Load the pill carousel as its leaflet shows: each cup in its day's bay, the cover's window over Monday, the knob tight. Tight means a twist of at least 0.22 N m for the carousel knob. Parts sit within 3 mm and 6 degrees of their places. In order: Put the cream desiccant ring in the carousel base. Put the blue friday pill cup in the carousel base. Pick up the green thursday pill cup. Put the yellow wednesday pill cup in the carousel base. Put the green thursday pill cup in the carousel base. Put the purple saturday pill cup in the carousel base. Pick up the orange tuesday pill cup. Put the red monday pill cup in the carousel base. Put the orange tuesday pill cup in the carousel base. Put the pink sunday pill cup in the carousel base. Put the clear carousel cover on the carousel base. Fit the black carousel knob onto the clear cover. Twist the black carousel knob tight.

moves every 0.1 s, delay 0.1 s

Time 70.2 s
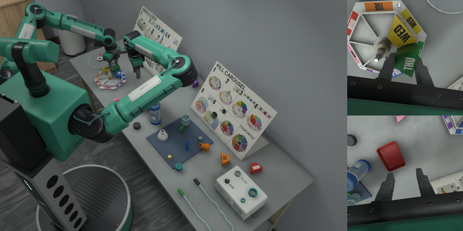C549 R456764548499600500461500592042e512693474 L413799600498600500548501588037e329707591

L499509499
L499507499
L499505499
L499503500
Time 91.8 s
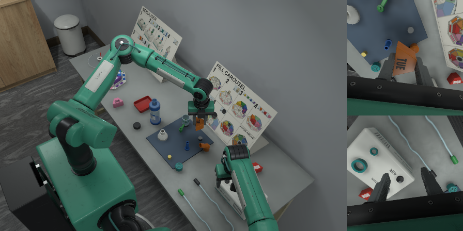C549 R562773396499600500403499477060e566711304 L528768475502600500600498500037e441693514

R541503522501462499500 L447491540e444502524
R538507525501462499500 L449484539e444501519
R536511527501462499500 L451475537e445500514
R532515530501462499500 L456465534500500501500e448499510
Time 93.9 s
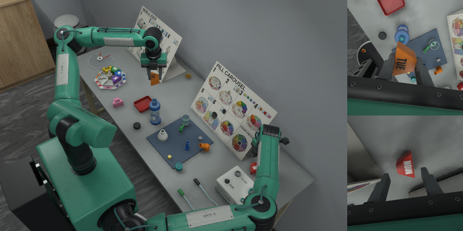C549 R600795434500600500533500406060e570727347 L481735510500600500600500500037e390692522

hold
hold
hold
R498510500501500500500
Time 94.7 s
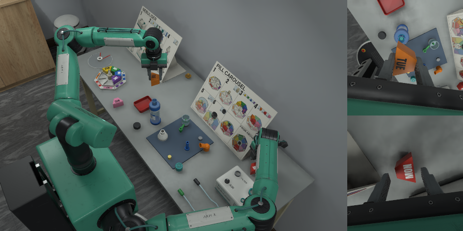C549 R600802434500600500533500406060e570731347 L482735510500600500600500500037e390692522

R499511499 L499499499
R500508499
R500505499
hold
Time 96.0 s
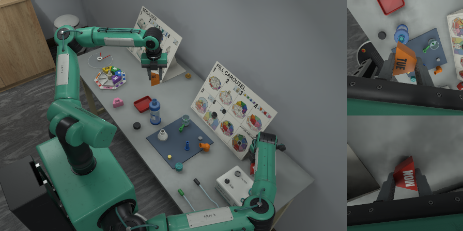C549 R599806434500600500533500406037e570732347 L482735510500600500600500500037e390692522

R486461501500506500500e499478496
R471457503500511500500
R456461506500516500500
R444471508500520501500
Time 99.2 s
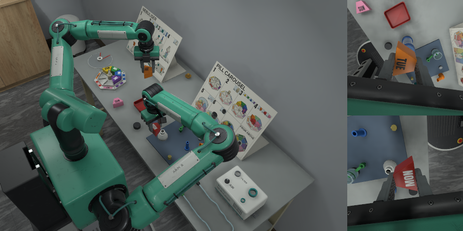C549 R481769467500600500419500441037e537698399 L470735527500600500600500500037e377692541

B500557500
B500561500
B500565500
B500568500
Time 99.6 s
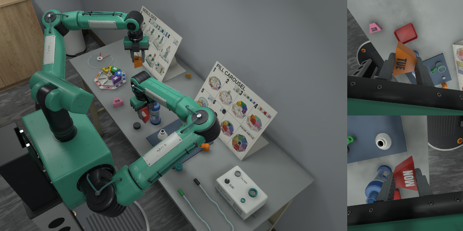C549 R464769490500600500419500441037e522698420 L454735550500600500600500500037e362692562

B500571500
B500572500
B499573500
B499573500
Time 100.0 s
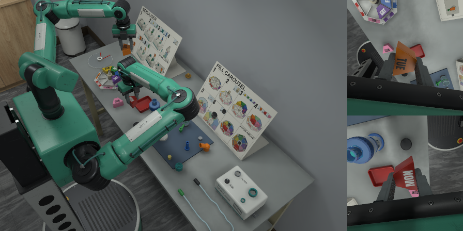C549 R447769515500600499419500441037e505698444 L436736575500600499600500500037e345692587

B500573500
B500572500
B500571500
B500569500
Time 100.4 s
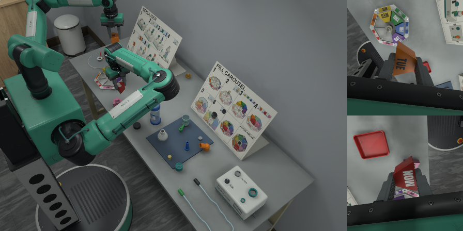C549 R431769537500600499419500441037e487698469 L421736596500600499600500500037e327692612

B500566501
B500562500
B500557500
B500553500
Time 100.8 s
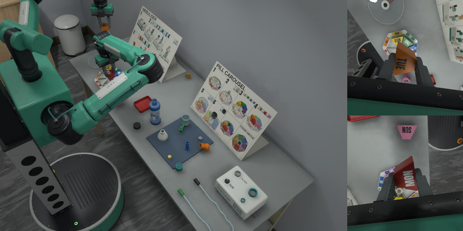C549 R415769559500600499419500441037e472698491 L405736619501600499600499500037e312692633

B500548500
B500543500
B500537500
B500530500
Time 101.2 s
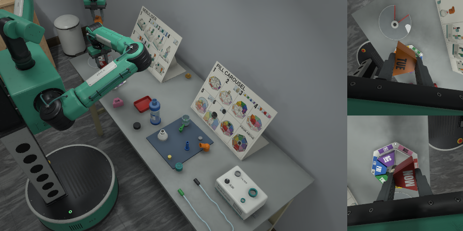C549 R403769577500600499419500441037e462698506 L393736636501600499600499500037e301692648

B500523500
B500517500
B500510500
hold
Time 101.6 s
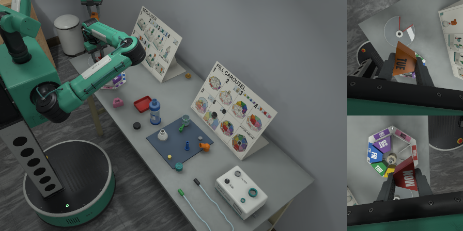C549 R399769582500600499419500441037e457698512 L389735642500600499600500500037e297692655

hold
hold
hold
hold
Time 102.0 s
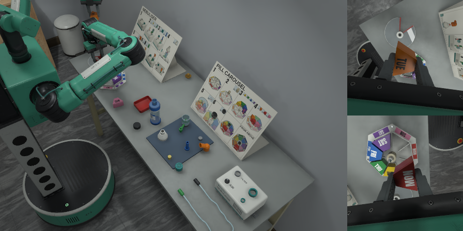C549 R399769582500600500419500441037e457698512 L389735642500600500600500500037e297692655

R499509501
R500521501
R500533502
R499538504
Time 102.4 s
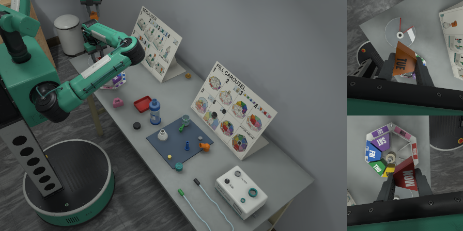C549 R399775583500600499419500441037e457702514 L388735642500600500600500500037e297692655

R499535504501501500500
R499526503
R499513500
R500504499
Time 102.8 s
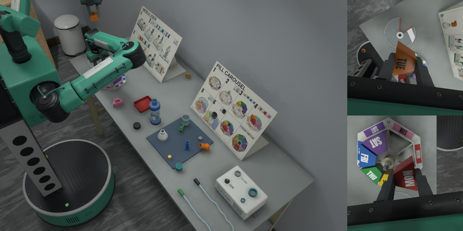C549 R398789585500600500419500441037e457709518 L388736642500600499600500500037e297692655

hold
R500499499
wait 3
R499499500
hold
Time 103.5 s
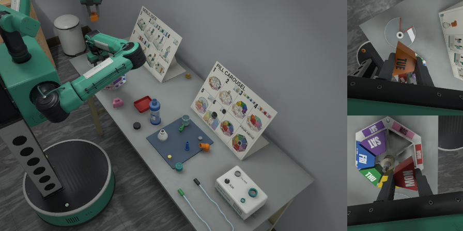C549 R398789585500600500419500442037e457709518 L388735642500600500600500500037e297692655

R500499499
hold
hold
R499504495
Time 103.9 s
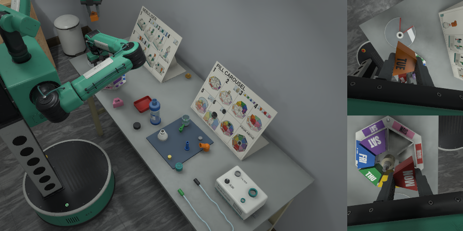C549 R398789586500600500419500441037e457709518 L388735642500600500600500500037e297692655

R499509492
R500512491
R500512491
R499517494
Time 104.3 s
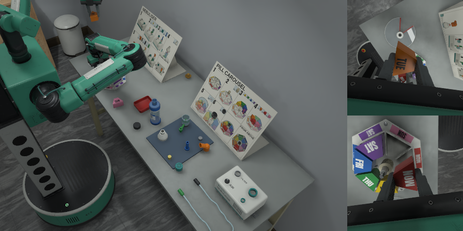C549 R398795582500600500419500442037e458711517 L388735642500600500600500500037e297692655

R499522497
R500520499
R500514499e499505503
R500509499e499502502
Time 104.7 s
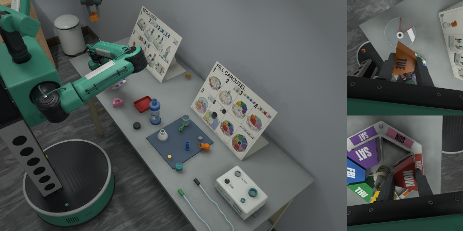C549 R398802582500600500419500441037e458715518 L388736642500600499600500500037e297692655

R500506499e500503501
R500505498e501506501
R500503498
R500501499 L500499498
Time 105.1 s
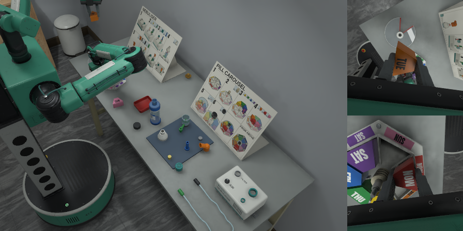C549 R398804582500600500419500442037e458716519 L388735642500600500600500500037e297692655

hold
hold
hold
R500500499500500500510
R500500499500500500505
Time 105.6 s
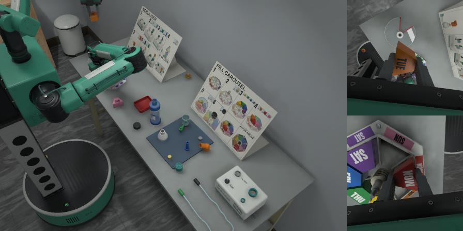C549 R398804582500600500419500442047e458716519 L388735642500600500600500500037e297692655

hold
hold
hold
hold
R500487499 L500513494500501500500
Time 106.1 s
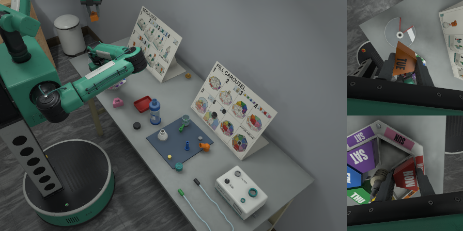C549 R398805582500600500419500442042e458716519 L388735642500600500600500500037e297692655

R500474498 L501529489500503500500
R502461496 L502544484500505500500
R506456491 L502553480500506500500e508514506
R517458479 L502558478500506500500e511515506
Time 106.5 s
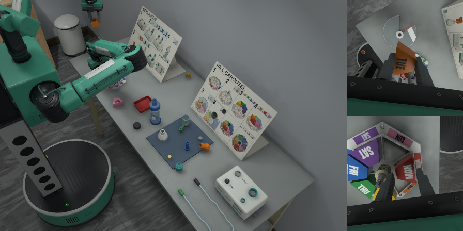C549 R399793581500600500419500442042e459709515 L389749638500600499600500494037e299697657

R528465466 L503558476500506499500e515514505
R535471459 L504555471500506500500
R537475457500500500500 L504549464500506500500
R537477456e516490440 L506535453500506499500
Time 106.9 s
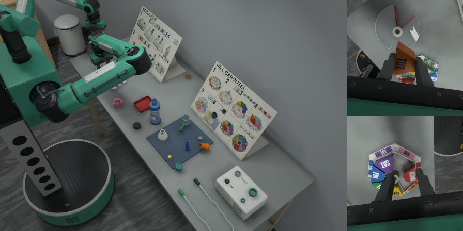C549 R411779568500600500419500442042e468702493 L391774627500600500599500486037e307702659

R536477456e512491439 L507522444500506499500
R536477456e510496438 L508518439500506500500
R536477458500500500500e506498440 L508520441500506500500
R531481464e502500449 L507521452499505500500
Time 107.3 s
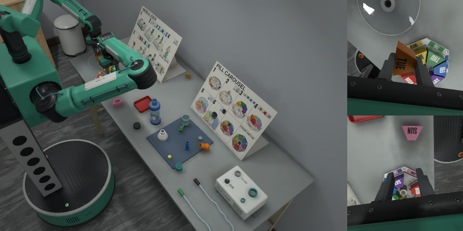C549 R427769550500600501419501442042e472699467 L394785605500600500597500477037e326701656

R523486472e500501462 L504518465499504500500
R511492485 L501511482
R503496495 L499503494
L499500500
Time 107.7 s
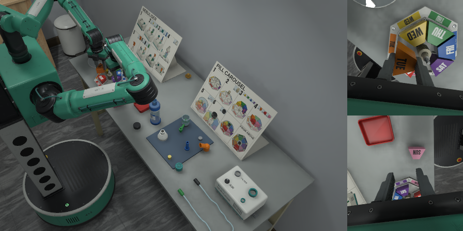C549 R435764541500600501419500441042e472699456 L396792593500600500596500473037e336702654

hold
hold
hold
L499499500
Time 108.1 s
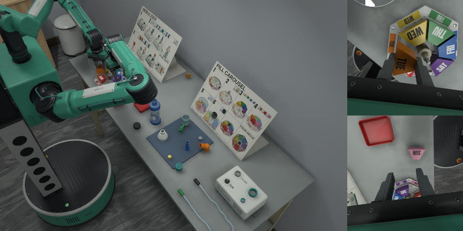C549 R435764541500600500419500442042e472699456 L396792593500600500596500473037e336702654

L499499501
hold
hold
L499499500
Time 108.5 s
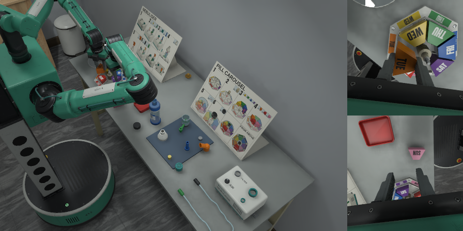C549 R435764541500600500419500442042e472699456 L396792593500600500596500473037e336702654

hold
L498501500
L497504501
L497511501501501499500
L498519500
L499521499
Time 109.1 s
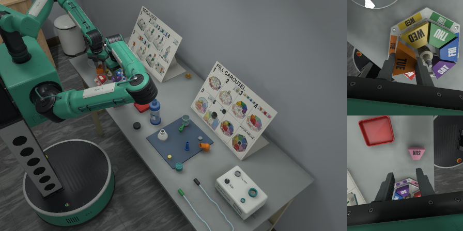C549 R435764541500600500419500442042e472699456 L396796594501600501596500472037e337705655

L500517500
L499511500
L499508499
L499506499
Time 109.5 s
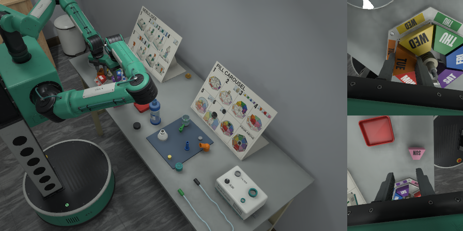C549 R435764541500600500419500442042e472699456 L396802594501600501596499472037e338708655

L499504500e503501499
L499502500e502499499
hold
hold
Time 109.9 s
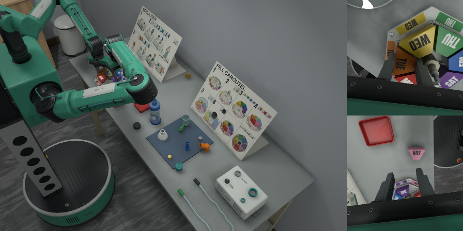C549 R435764541500600500419500442042e472699456 L396803594501600501596500472037e339708655

L499499500
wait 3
L499500499500500500510
L499500499500500500505
hold
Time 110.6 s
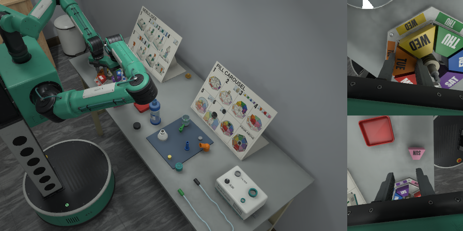C549 R435764541500600500419500442042e472699456 L396803594501600501596499472047e339708655

hold
hold
hold
R510500496 L499488500
R522499493 L499475499
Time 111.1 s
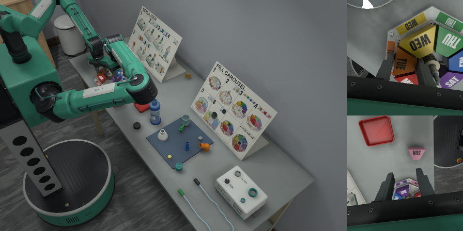C549 R435764541500600500419500441042e472700455 L396803594501600501596500472042e338708655

R534499489 L502463494500503500500
R541499486 L506460486500506500518
R546500485 L515473470500513500500e526484484
R545500486 L522492454500520501500e550492475
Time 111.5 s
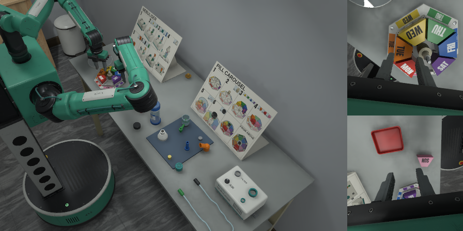C549 R453764536500600500419500442042e473704445 L399788588501600501593499463060e340700652

R538500488 L526505445500524501500e561501469
R528499491 L526509444500525500500e559508467
R514499495 L525509445499525500500e555510464
L525509445499524499500e551511462
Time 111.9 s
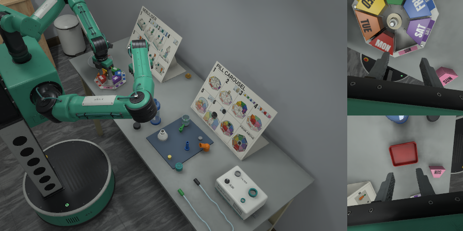C549 R466764532499600500419500442042e472707439 L409791568500600501577501436060e366702638

R499499500 L525509445499524499500e548514459
L524509447499524499500e543517458
L521507455500520500500e533513465
L515505466500515500500
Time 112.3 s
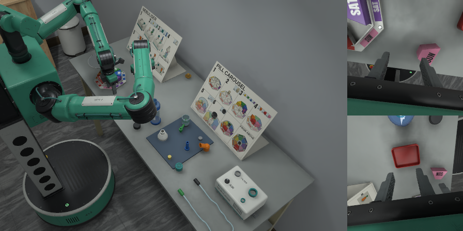C549 R466764532500600500419500442042e472707439 L420795546499600501550501413060e384707621

R498498501 L508502482499508499500
L502501495499503499500
hold
hold
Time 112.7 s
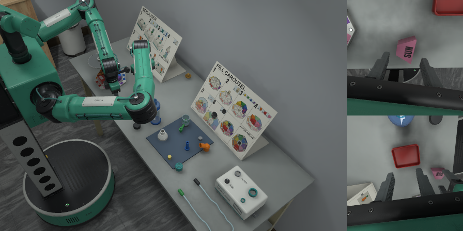C549 R466764532500600500419500442042e472707440 L424796539499600500541501409060e387708617

hold
hold
R498499501
L498500501
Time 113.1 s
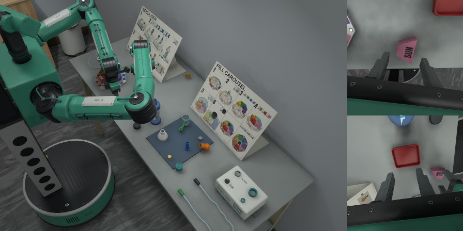C549 R466764532500600500419500442042e472707439 L424796539499600500541500409060e387708617

hold
L498499500
hold
hold
L501507501
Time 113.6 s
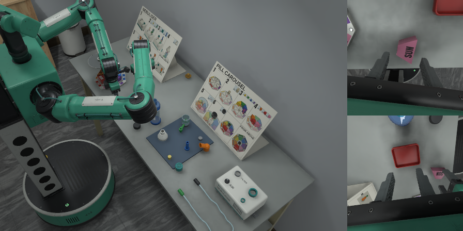C549 R466764533500600500419500442042e472707440 L424796539500600500541500409060e387708618

L502514501500499499500
L501516501
L499514500
L498513500
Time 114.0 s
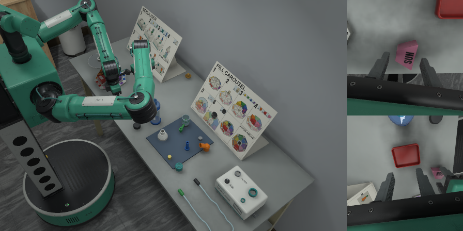C549 R466764533500600500419500442042e472707440 L424803539500600500542500409060e388712617

L499511500
L499508500
L499505500
hold
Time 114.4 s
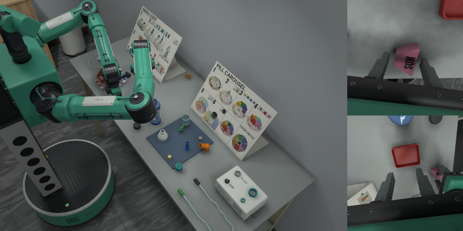C549 R466764533500600500419500442042e472707440 L425806539500600500542500409060e389715617

hold
L499499500500500500467
hold
hold
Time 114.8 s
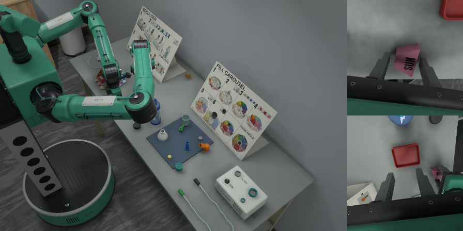C549 R466764533500600500419500442042e472707440 L425806539500600500542500409038e389715617

hold
hold
hold
L499487500e498491500
L498474503500501499500
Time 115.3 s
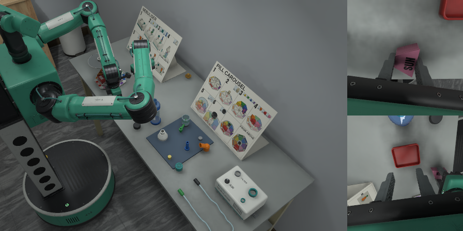C549 R466764533500600500419500442042e472707440 L425805539500600500542500409037e389714617

L492467515500506499500
L485468529500511500500
L480478544500516500500
L476491554500519500500e459496545
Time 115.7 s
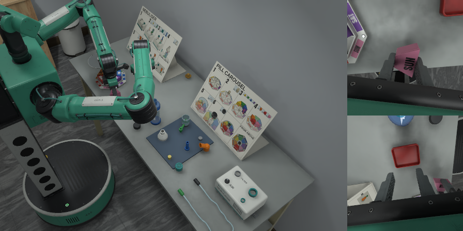C549 R466764533500600500419500442042e472707440 L420793550501600500528500404037e378707628

L474499558500520500500e454499545
L474500557501520500500e453501541
L477500548501517500500e458504533
L483499536501513500500e467502523
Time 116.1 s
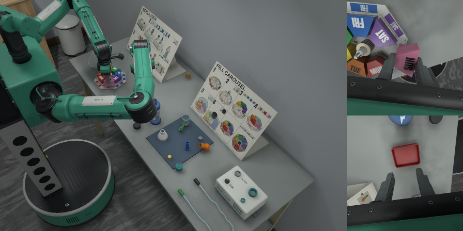C549 R466764533500600500419500442042e472707439 L409792573501600499500499400037e359707645

L490499520501507501500e482503512
Le495503504
L499500500500500500500
hold
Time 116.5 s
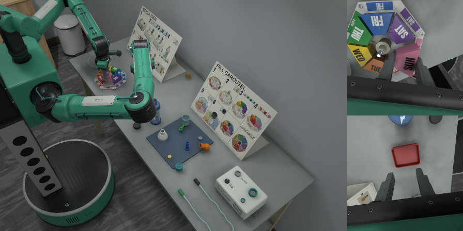C549 R466764533500600500419500442042e472707440 L407792578500600500494500400037e354707648

R498499500
L499501500
L499511500
L498521501
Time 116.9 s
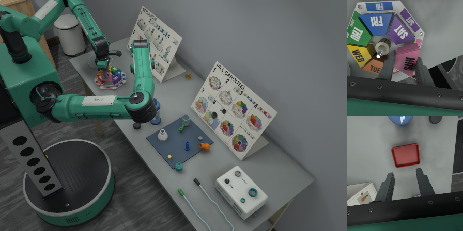C549 R466764533500600500419500442042e472707440 L407796578500600500494500400037e354709648

L498521501e505511500
L499515500500500500500e505507499
L499510499
L499507500
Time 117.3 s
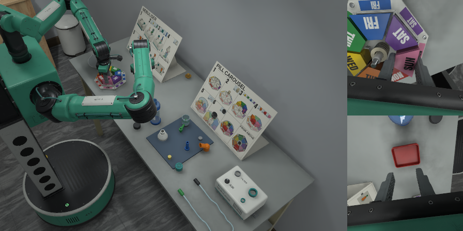C549 R466764533500600500419500442042e472706440 L407802578500600500494500400037e356712648

L499504501
L499503500
hold
hold
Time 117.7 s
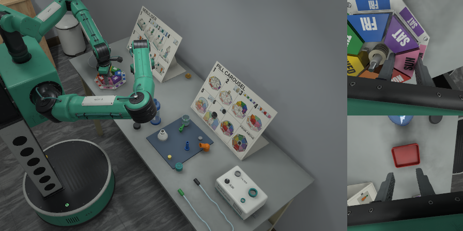C549 R466764533500600500419500442042e472707440 L407803578500600500494500400037e357713648

L499500500500500500510
L499500500500500500505
hold
hold
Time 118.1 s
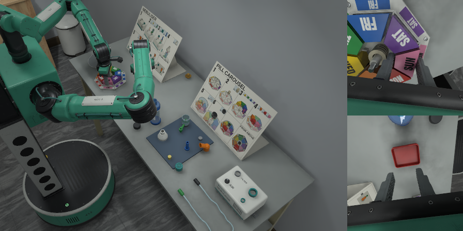C549 R466764533500600500419500442042e472707440 L407803578500600500494500400042e357713648

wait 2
L499487500
L499474501500501500500
L497462506500504500500
L494460515500508500515e475479508
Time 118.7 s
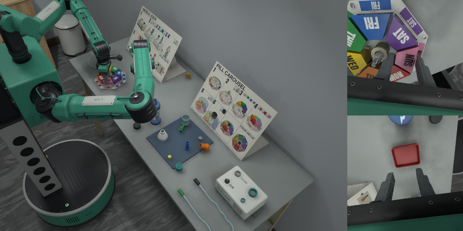C549 R466764533500600500419500442042e472707440 L407796578500600500493500400042e353709649

L487474533500517499500e461489516
L481493550500526499500
L478505559501530500500
L477509560501530500500
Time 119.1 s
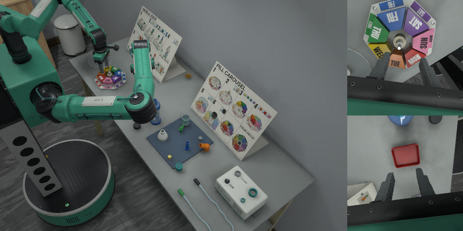C549 R466764533500600500419500442042e472707440 L401788594500600499465499406057e333708657

L478510559501530500500e445513516
L478511558501530500500e449513511
L479510558501531500500e451514508
L479511556501530500500e456515505
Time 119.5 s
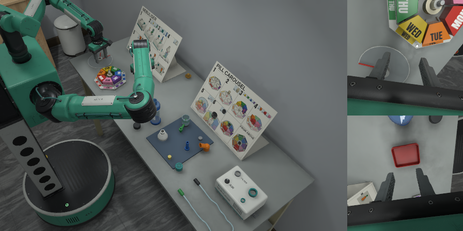C549 R466764533500600500419500442042e472707440 L392792618500600499429499430057e310715662

L481509548501525500500e465511502
L486506536501519500500
L492503520501511500500
hold
